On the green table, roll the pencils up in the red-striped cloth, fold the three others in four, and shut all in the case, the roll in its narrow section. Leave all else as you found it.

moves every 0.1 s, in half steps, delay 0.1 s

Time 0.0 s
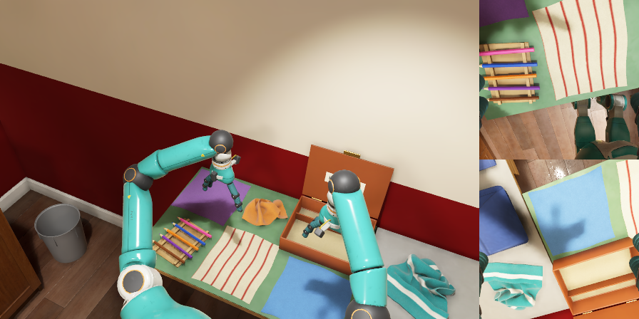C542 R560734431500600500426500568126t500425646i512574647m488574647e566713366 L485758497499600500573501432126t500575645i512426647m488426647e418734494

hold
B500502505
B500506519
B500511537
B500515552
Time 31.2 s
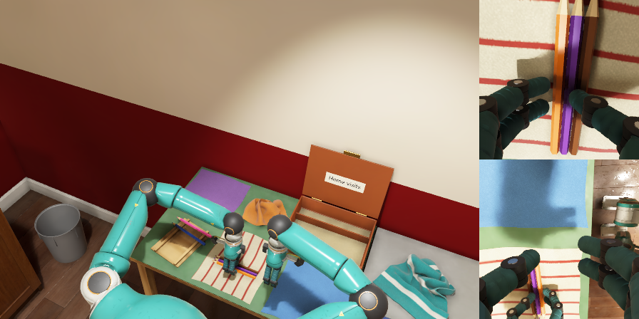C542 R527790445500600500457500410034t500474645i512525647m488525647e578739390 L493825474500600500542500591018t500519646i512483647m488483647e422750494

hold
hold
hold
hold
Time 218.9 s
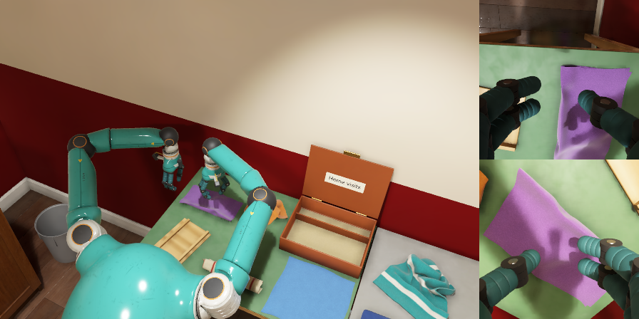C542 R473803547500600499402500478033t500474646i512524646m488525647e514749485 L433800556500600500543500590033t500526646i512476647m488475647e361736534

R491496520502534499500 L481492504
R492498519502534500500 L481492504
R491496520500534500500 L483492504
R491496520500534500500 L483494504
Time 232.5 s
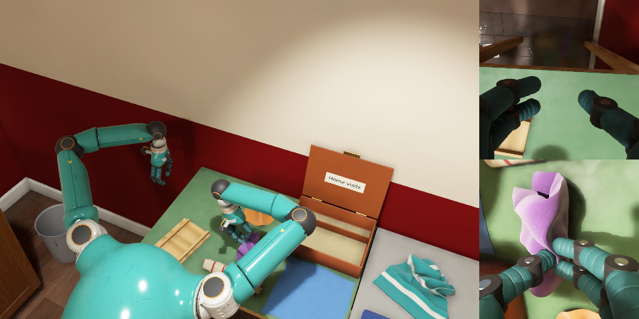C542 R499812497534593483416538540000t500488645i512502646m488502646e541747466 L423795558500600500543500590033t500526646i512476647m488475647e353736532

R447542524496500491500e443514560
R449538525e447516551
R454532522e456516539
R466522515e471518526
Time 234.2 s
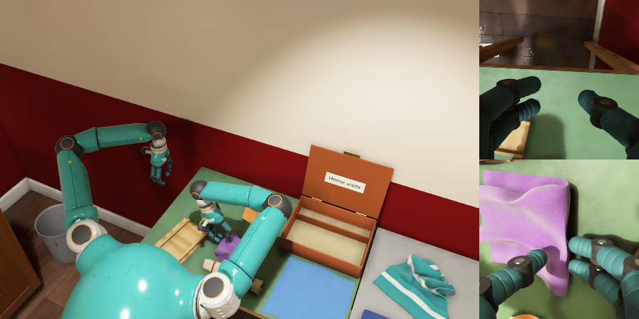C542 R482818505530594486415533541027t500477645i512521646m488521647e529750477 L423795558500600500543500590033t500526646i512476647m488475647e353735532

R498482501508500516500t500499500i500502500m500502500
R500482502507500516500
R498484500505500514500
R498488500504500509500
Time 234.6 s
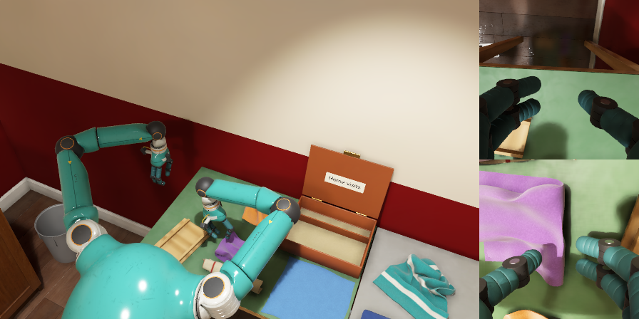C542 R482815505519598492412521542030t500476645i512523646m488523647e535749473 L423795558500600500543500590033t500526646i512476647m488475647e353735532

R501492502503500507500
R508484508502500509500
R515472516504500511500
R525458524507500514500
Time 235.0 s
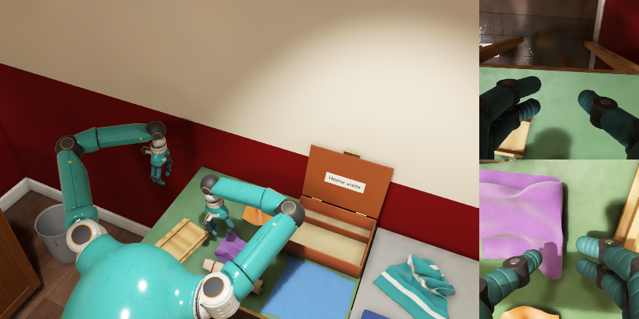C542 R483811507512599494410514542030t500476645i512523646m488523647e538749469 L423795558500600500543500590033t500526646i512476647m488475647e353735532

R532450530508500516500
R541450536508500516500
R545456544505500512500e518492476
R551468547503500505500e508488485
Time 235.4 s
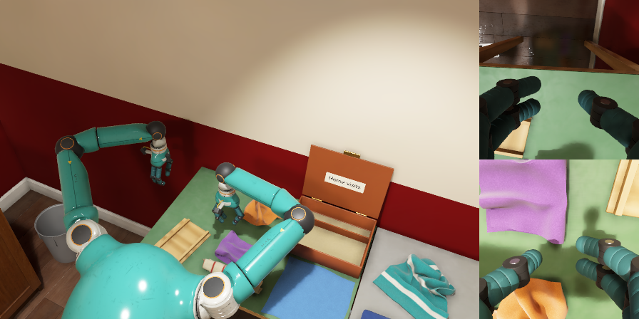C542 R491800514501600499410501543030t500476645i512523646m488523647e544747463 L423795558500600500543500590033t500526646i512476647m488475647e353735532

R554478550
R553482545
R546486540
R534490531
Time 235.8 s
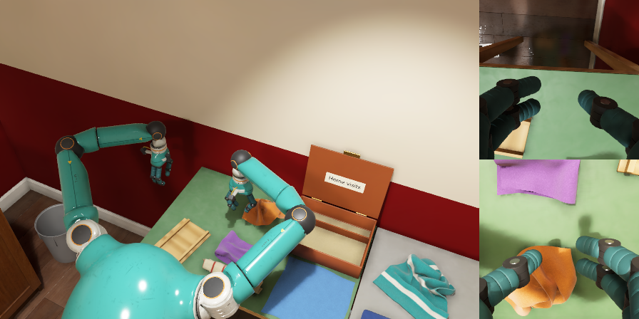C542 R502796524500600500410500543030t500476645i512523646m488523647e544747463 L423795558500600500543500590033t500526646i512476647m488475647e353736532

R524494520
R512498509
R503500503
hold
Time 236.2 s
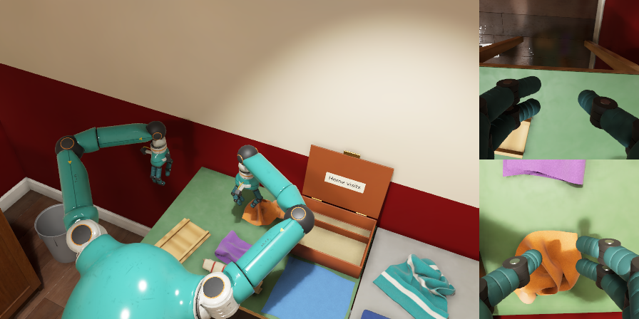C542 R505795527500600500410500543030t500476645i512523646m488523647e543747463 L423795558500600500543500590033t500526646i512476647m488475647e353735532

hold
R506496493503494503500t500493500i500507500m500508500 L517500496t500498500i500502500m500501500
R514494485505488503500 L539502493t500493498i500506498m500506498
R522494476507482504500 L560502490t500498499i500502499m500502499
R526494469511476505500t500497500i500503500 L575502489t500492498i500506499m500506499
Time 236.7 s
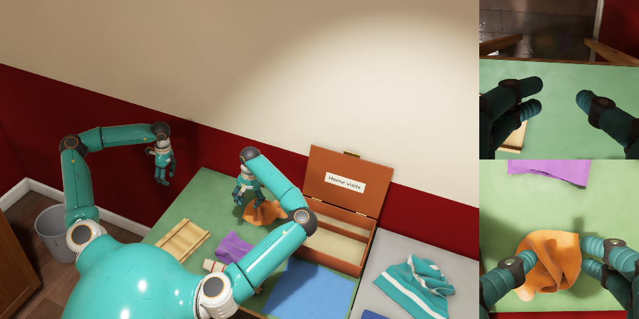C542 R508794524498600503406497535043t500470645i512529646m488530647e547747459 L431795557500600500543500590025t500522644i512479646m488479646e359735533

R529492466511472505500m500501500 L581502486t500500501i500500501m500500501e574488509
R531490466511470505500 L584502485t500497500i500502500m500502500
R531490466511470507500 L584502485t500503502i500498501m500499501
R531492466511472507500 L584504485t500502501
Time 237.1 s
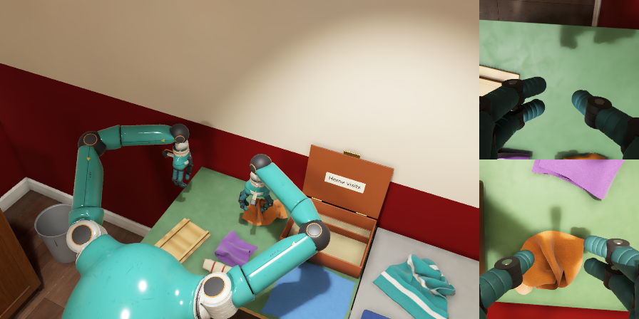C542 R514792517492599512401491513045t500469645i512530646m488531647e555749446 L449796554499600500543500590022t500520645i512480646m488480646e376733535

R530492468513472505500e525500436 L584508483
R528492468516472504500 L582510482
R526490469516472500500 L581514480
R525492471518474500500 L581518480
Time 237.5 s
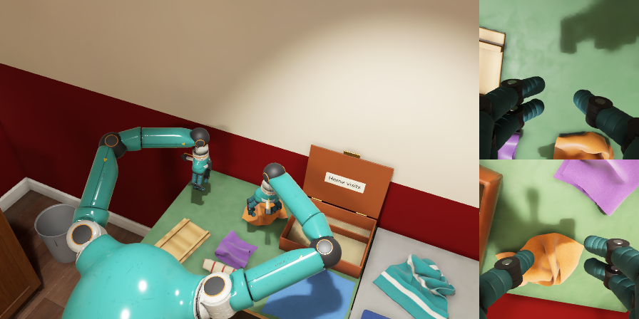C542 R520790510487597521401489491045t500469645i512530646m488531647e560749432 L467798550499600500543500590025t500522646i512479647m488479647e393735535

R527494472518474500500 L581520480
R527494472519474498500 L581520478e577514479
R527494472519474498500 L579520478e578516475
R527494472518474500500 L579520478e581522472
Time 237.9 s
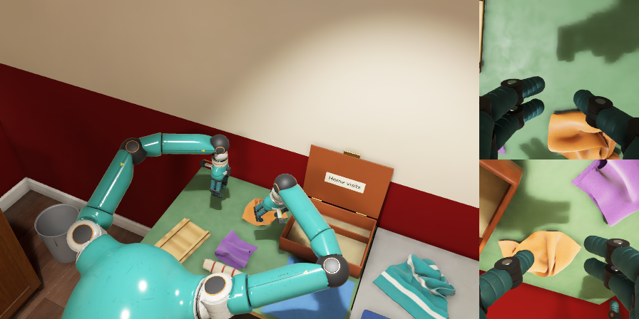C542 R526789504482593532405492470045t500469645i512530646m488531647e562750417 L484803545499600500543500590025t500522646i512479647m488479647e411739530

R527494473518474500500 L579522480
R525496473518472500500 L577522479499500498500
R525494473519474498500 L566524481
R525494473519476496500 L555528486500500500500
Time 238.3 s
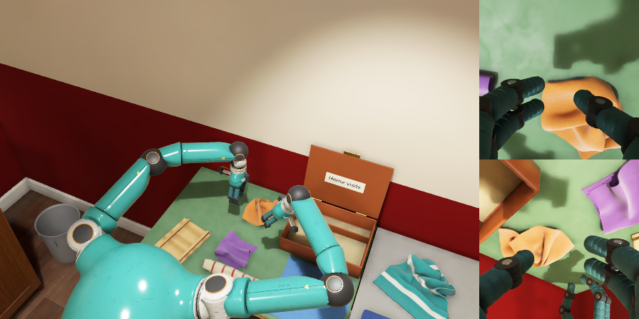C542 R532788499476588540413498451045t500469645i512530646m488531647e562750403 L501808540500600499543501590025t500522646i512479647m488479647e428746523

R521494472521480497500 L535532490
R518494476519484496500 L520532494
R514496483515490495500 L509526498
R509498488511492496500 L504518499
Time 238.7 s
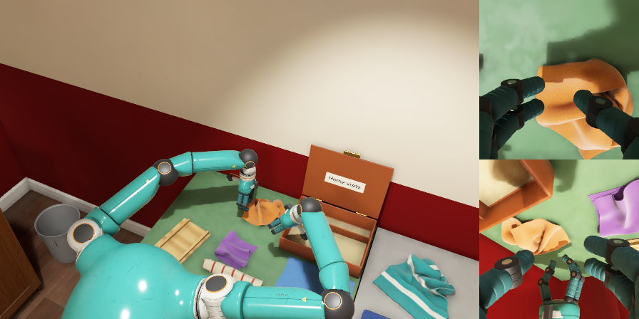C542 R536786494473583549420509441045t500469645i512530646m488531647e559748391 L506814539500600500543501590025t500522646i512479647m488479647e434752519

L502510499
hold
hold
L500508498
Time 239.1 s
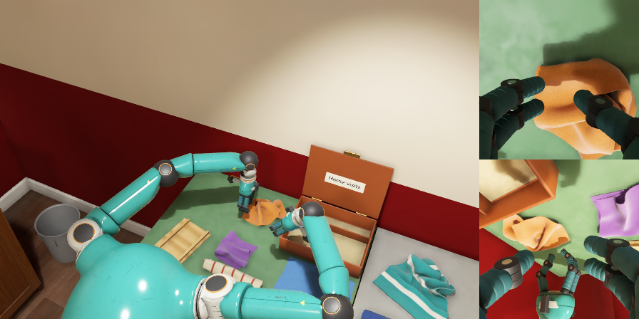C542 R536786493472582551421511440045t500469645i512530646m488531647e558748389 L506815539500600500543500590025t500522646i512479647m488479647e434752519

L502516499
L502526499
L504532499
L504536499
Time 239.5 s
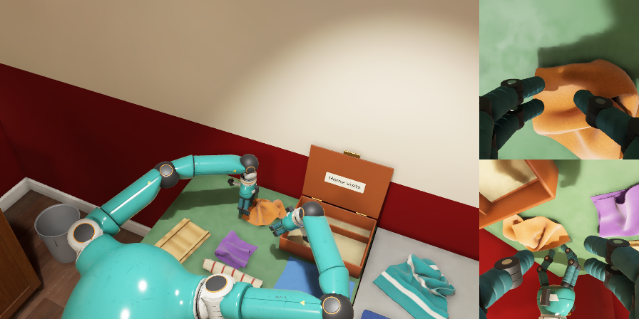C542 R536786493472582551421511440045t500469645i512530646m488531647e558748389 L507820538500600500543500590025t500522646i512479647m488479647e435755519

L502536499
L502526499
L502516499
hold
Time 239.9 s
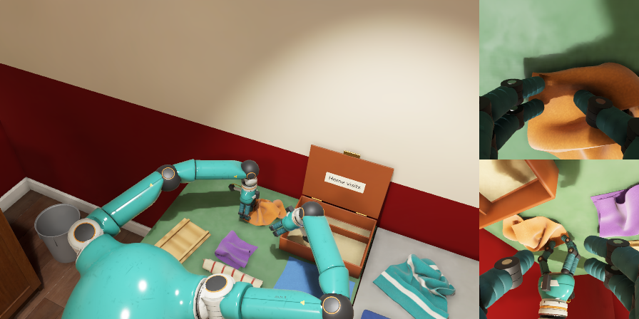C542 R536786493472582551421511440045t500469645i512530646m488531647e558748389 L507826538500600500543500590025t500522646i512479647m488479647e436758519

hold
L500500500
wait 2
L500504500
L500506500
L500508500
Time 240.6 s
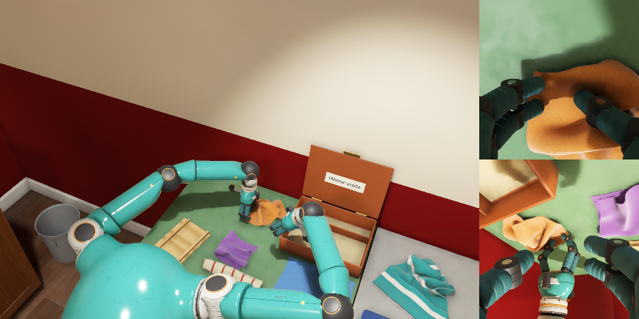C542 R536786493472582551421511440045t500469645i512530646m488531647e558748389 L507827538500600500543500590025t500522646i512479647m488479647e436759519

L500508500
L500508500
R502500500 L500510500
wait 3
L500508500t500495500i500504501m500505500
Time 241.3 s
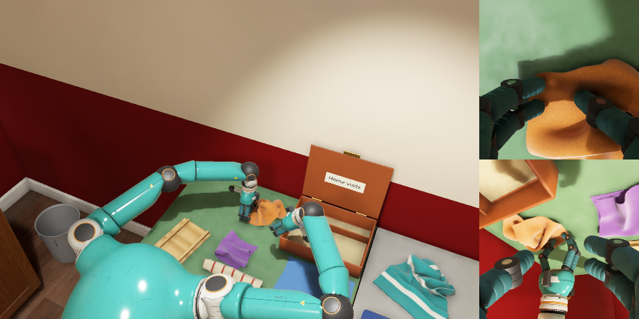C542 R536786493472582551421511440045t500469645i512530646m488531647e558748389 L507827538500600500543500590025t500522646i512480646m488479646e436759519

hold
Lt500495500
L501508502t500495500i500505500m500505500
Lt500495500m500505500
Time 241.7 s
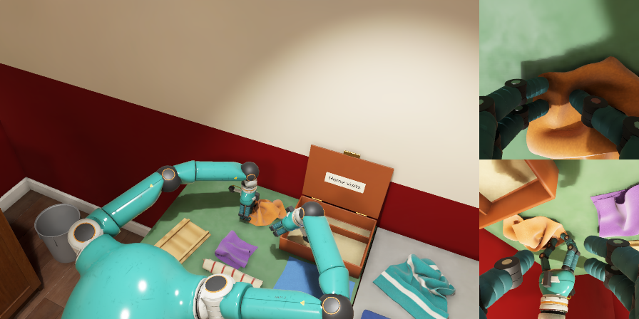C542 R536786493472582551421511440045t500469645i512530646m488531647e558748389 L507827538500600500543501590015t500517646i512484646m488484646e436759519

Lt500495500i500504500m500505500
Lt500495500i500504501m500505500
Lt500495500m500505500
Lt500495500i500504501m500505500
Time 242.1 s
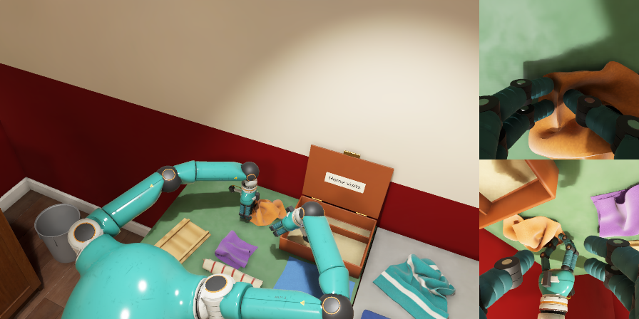C542 R536786493473582551421511440045t500469645i512530646m488531647e558748389 L508827538500600500543500590005t500511646i512488646m488490647e436759519

Lt500495500i500504500m500505500
Lt500494500i500505500m500505500
Lt500494499i500505500m500506499
Lt500499499i500505500m500502499
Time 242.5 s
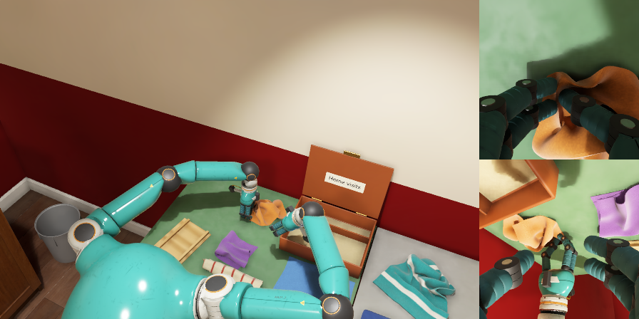C542 R536786493473582551421511440045t500469645i512530646m488531647e558748389 L508827538500600500543500590000t500508647i512492647m488492648e436759519

Li500506500
L500508502t500493497i500503498m500505498
L500508502t500486494i500507496m500510496
Lt500480491i500511494m500515494
Lt500480490i500512494m500515493
hold
L500508500
hold
hold
L500510500
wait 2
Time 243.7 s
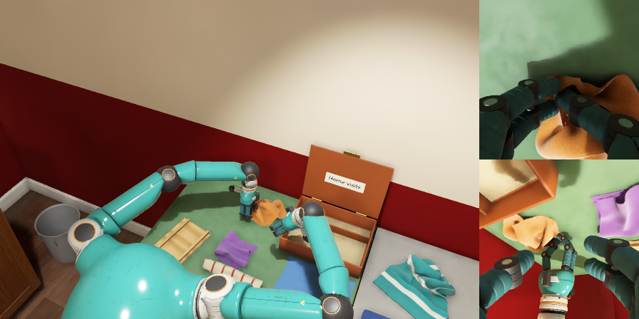C542 R536786493472582551421511440045t500469645i512530646m488531647e558748389 L508827538500600500543500590000t500506645i512493646m488493647e436759519

hold
L500508500
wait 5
L496492501502500499500
L493474503504500499500
L490448506505500497500
L488430507507500497500t500483491
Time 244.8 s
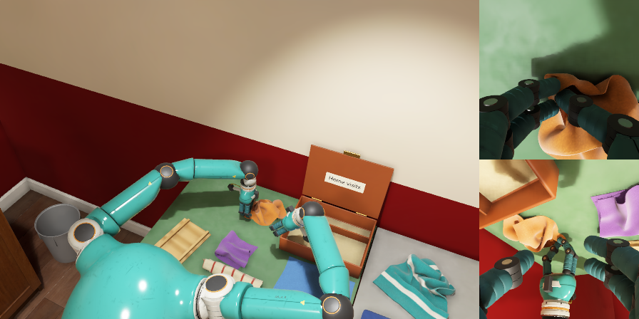C542 R536786493472582551421511440045t500469645i512530646m488531647e558748389 L506822539501600502543497590000t500506645i512493646m488493647e433754521

L479424509512500495500
L473428512514500493500
L467430519516500492500
L464432520518500492500
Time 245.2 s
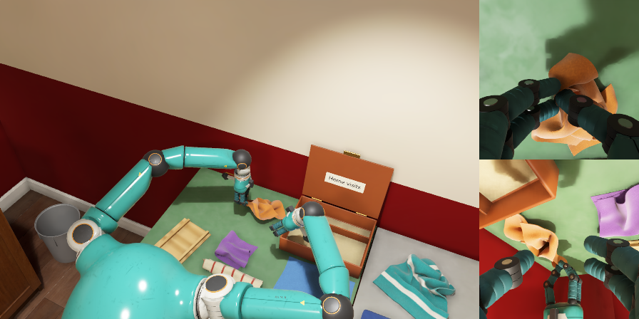C542 R536786493472582551421511440045t500469645i512530646m488531647e558748389 L501806542506599513543486589000t500506645i512493646m488493647e423741524

L462432520518500492500
L462434520518500492500
L462434520518500492500
L462434520518500492500
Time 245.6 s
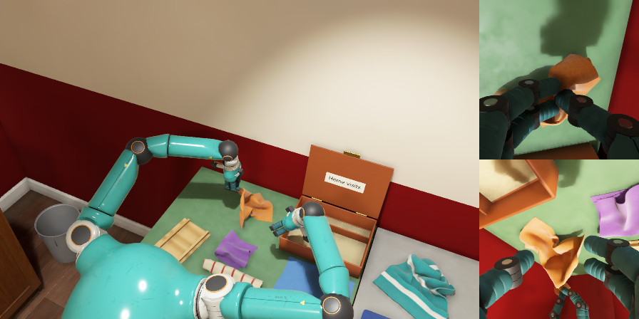C542 R536786493472582551421511440045t500469645i512530646m488531647e558748389 L493791547512596527541471586000t500506645i512493646m488493647e411730526

L464434522519500490500
L464434522518500492500
L464434520518500492500e447482506
L465432518521500491500e447498514
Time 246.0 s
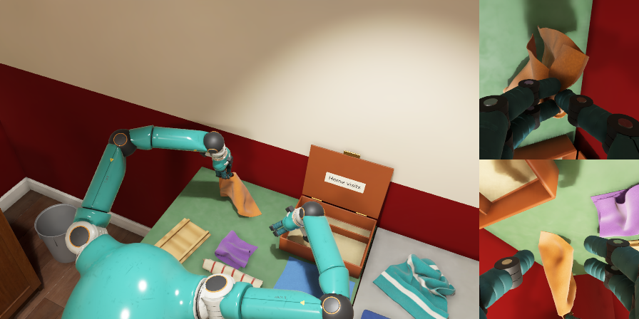C542 R536786493472582551421511440045t500469645i512530646m488531647e558748389 L485776552519590540539456581000t500505645i512493646m488493647e399723526

L464432520521498491500e451504515
L464432520521498491500e455500510
L466434521520500492500e457502508
L467434519518500492500e459502507
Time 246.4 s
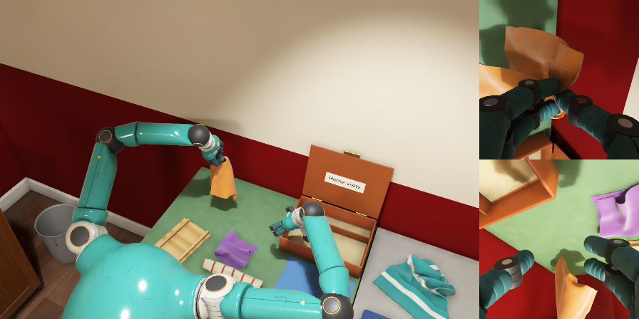C542 R536786493472582551421511440045t500469645i512530646m488531647e558748389 L478761556525581553535441573000t500505645i512493646m488493647e388723529

L469438519518500492500e463506508
L473444518516500492500e468504505
L480460514512500495500
L486474507509498496500
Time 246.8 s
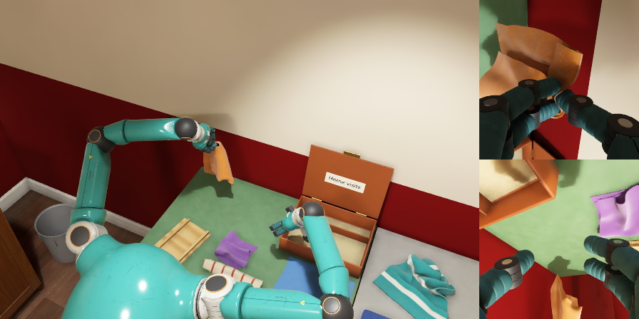C542 R536786493472582551421511440045t500469645i512530646m488531647e558748389 L472750560530573562531431566000t500505645i512493646m488493647e382724530

L493486503
hold
hold
hold
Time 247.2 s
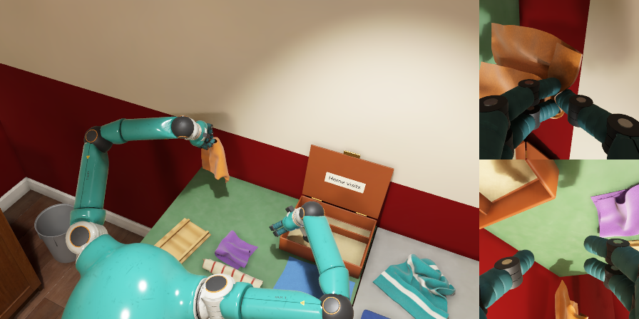C542 R536786493472582551421511440045t500469645i512530646m488531647e558748389 L471748561530571564530429564000t500505645i512493646m488493647e381723530

L500500500
hold
hold
hold
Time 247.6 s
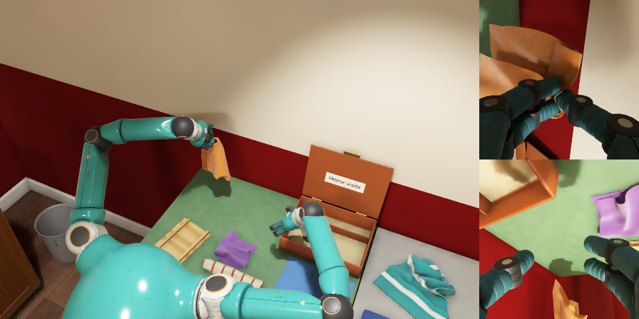C542 R536786493472582551421511440045t500469645i512530646m488531647e558748389 L471748561530571564530429564000t500505645i512493646m488493647e381723530

hold
hold
hold
hold
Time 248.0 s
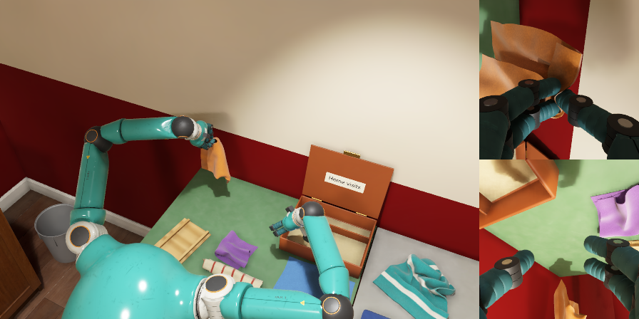C542 R536786493472582551421511440045t500469645i512530646m488531647e558748389 L471748561530571564530429564000t500505645i512493646m488493647e381723530

hold
hold
hold
hold
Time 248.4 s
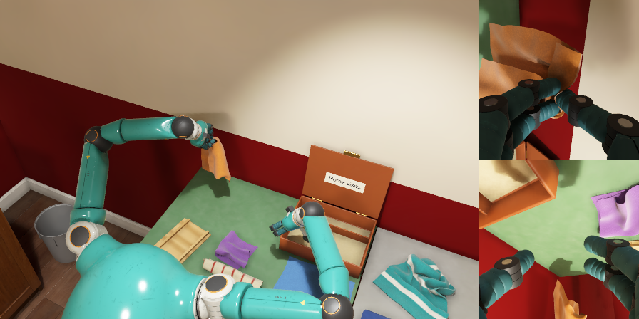C542 R536786493472582551421511440045t500469645i512530646m488531647e558748389 L471748561530571564530429564000t500505645i512493646m488493647e381723530

hold
hold
hold
hold
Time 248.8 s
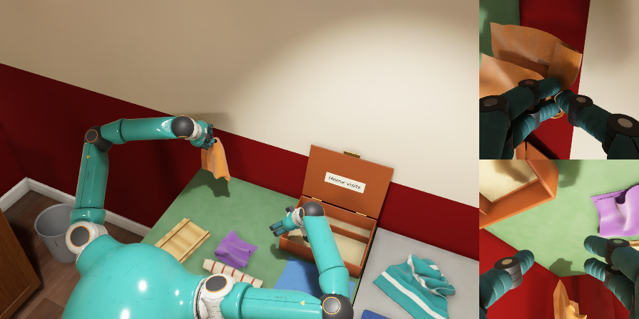C542 R536786493472582551421511440045t500469645i512530646m488531647e558748389 L471748561530571564530429564000t500505645i512493646m488493647e381723530

hold
hold
hold
hold
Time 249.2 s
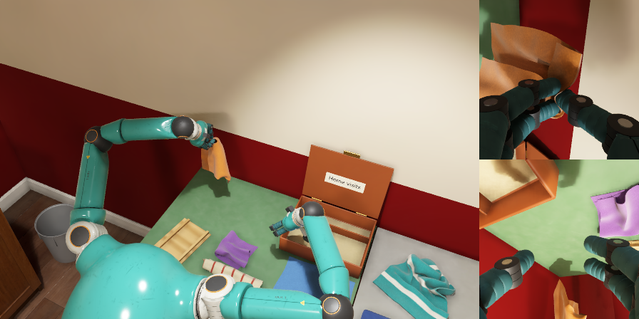C542 R536786493472582551421511440045t500469645i512530646m488531647e558748389 L471748561530571564530429564000t500505645i512493646m488493647e381723530

hold
hold
hold
hold
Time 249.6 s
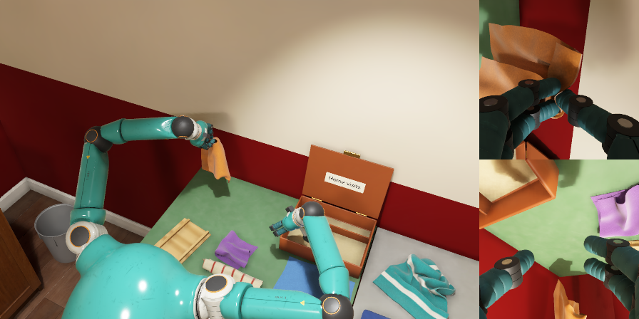C542 R536786493472582551421511440045t500469645i512530646m488531647e558748389 L471748561530571564530429564000t500505645i512493646m488493647e381723530

hold
hold
hold
hold
hold
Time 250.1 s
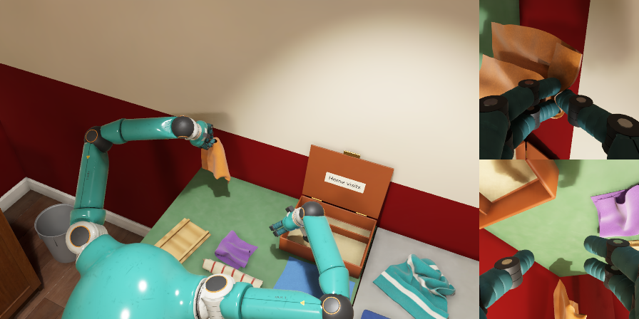C542 R536786493472582551421511440045t500469645i512530646m488531647e558748389 L471748561530571564530429564000t500505645i512493646m488493647e381723530

hold
hold
hold
hold
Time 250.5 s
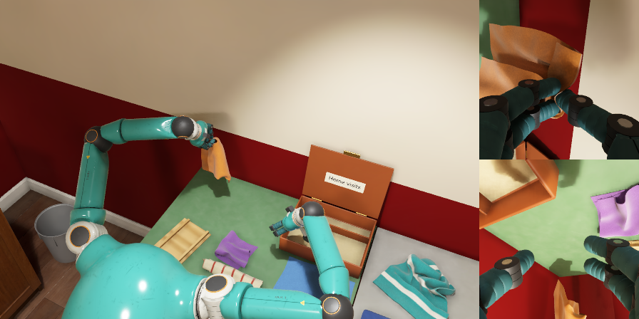C542 R536786493472582551421511440045t500469645i512530646m488531647e558748389 L471748561530571564530429564000t500505645i512493646m488493647e381723530

hold
R497500503501498502500 L498500500501506504500
R497502505 L498502500504514511500
R494504509501496502500 L496504501505520515500
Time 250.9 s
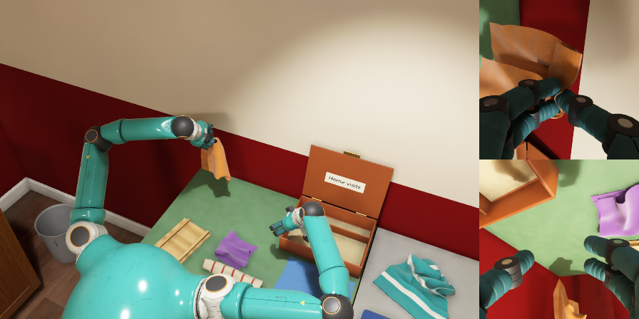C542 R536786493471581551421510439045t500469645i512530646m488531647e558748390 L471748561530571563534430563000t500505645i512493646m488493647e380724530

R493504513501494504500 L495504503506524520500
R491504512499494504500 L493502503505526522500
R491504512499494504500 L494502501505528524500
R493502513501494504500 L494504501507528524500
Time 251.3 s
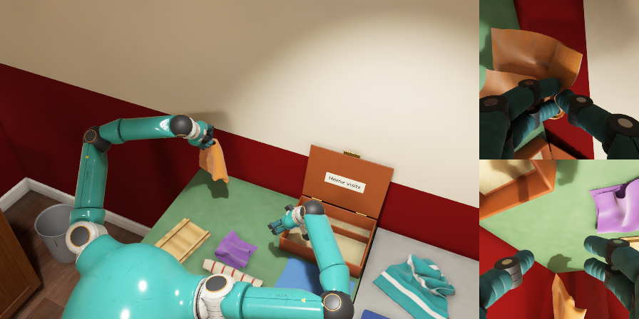C542 R534787496467580550424508436045t500469645i512530646m488531647e559749393 L470748561531574560555434552000t500505645i512493646m488493647e379724530

R492502515501494504500 L493504503507528524500
R490504514501494504500 L493504503505528524500
R491504512501494504500 L496504501505526522500
R493504513501494504500 L496504501507526522500
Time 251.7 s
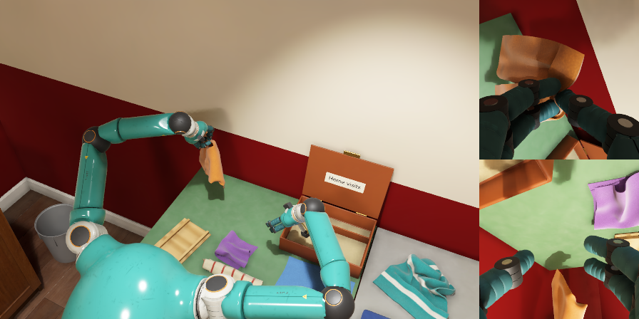C542 R532788499462579549426506433045t500469645i512530646m488531647e560750397 L469749561530577557575444535000t500505645i512493646m488493647e379724530

R493502513501494504500 L496504501507528524500
R491504512501494504500 L494504501505528524500
R490504514501494504500 L494504501505528524500
R490504514501494506500 L494504501505528522500
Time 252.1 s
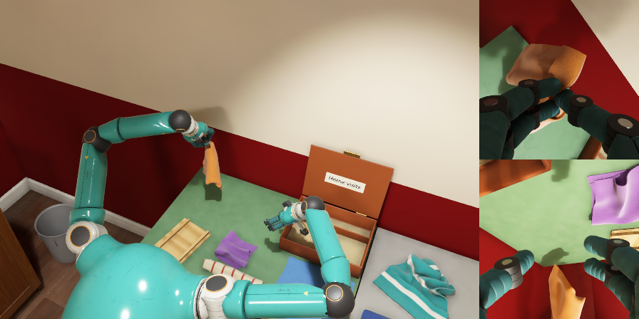C542 R530788502458577547429505429045t500469645i512530646m488531647e561751400 L467750561528579554589458516000t500505645i512493646m488493647e379725530

R491502512501494504500 L496504499505528522500
R493502513501494504500 L496504501507528524500e501494496
R490502514501494504500 L496502501507528522500
R490504514501496504500 L494502501506528520500
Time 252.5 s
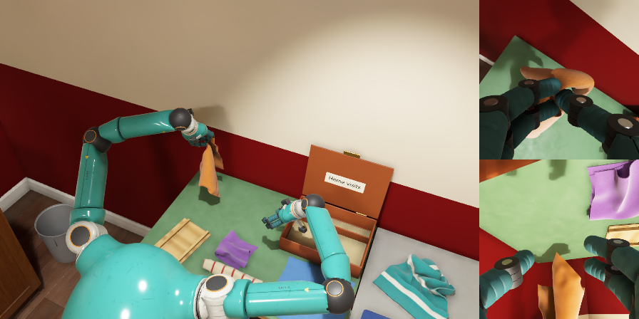C542 R528789505452575546433502426045t500469645i512530646m488531647e562752404 L466751561525582552596474494000t500505645i512493646m488493647e379724530

R490504514503496505500 L492504500506530520500
R490504514503494505500 L494502501506530520500
R490504516503494505500 L494502501506530518500
R490502516503496505500 L494504501504532517500
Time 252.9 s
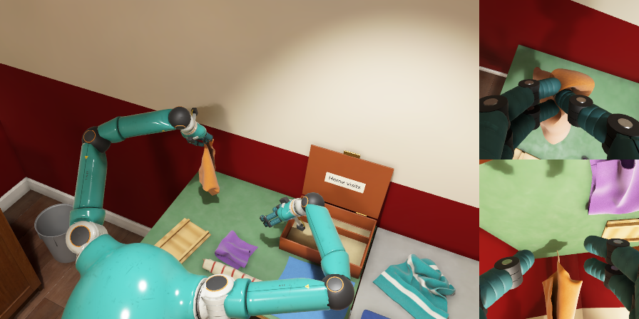C542 R526790508448573545436501423045t500469645i512530646m488531647e563753408 L465752561525583550595489472000t500505645i512493646m488493647e378725531

R488502516503496505500 L494504501504532519500
R489504514503496503500 L494502501506530520500
R489504514503494503500 L496502499506530518500
R489504514501494504500e500498516 L494502501506530518500
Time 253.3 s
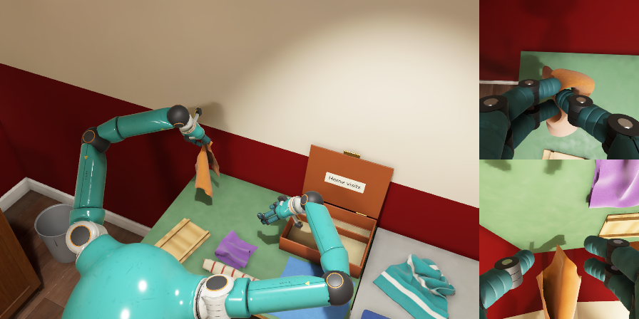C542 R524790511445570545438501421045t500469645i512530646m488531647e563755411 L463753561524585547586503450000t500505645i512493646m488493647e378726531

R490504514501496504500e500498518 L494502501506530520500
R488502516503496505500 L494502501504532519500
R489504514503494505500 L494502501504532519500
R490504514503494505500 L494502501506530518500
